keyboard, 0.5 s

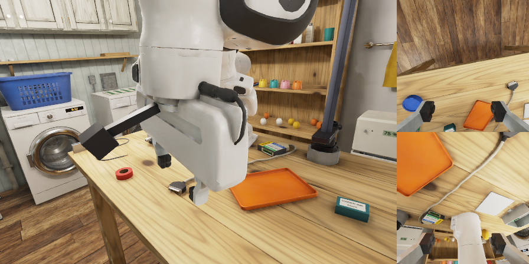R 63 192 645, 6 94 33, -94 -6 34, 80. L -35 146 252, -12 99 2, -55 -8 83, 80. Camera 383, -2 33 94, 100 7 0

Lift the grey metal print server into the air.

R> d63 f44 w20 i6 q23 l2
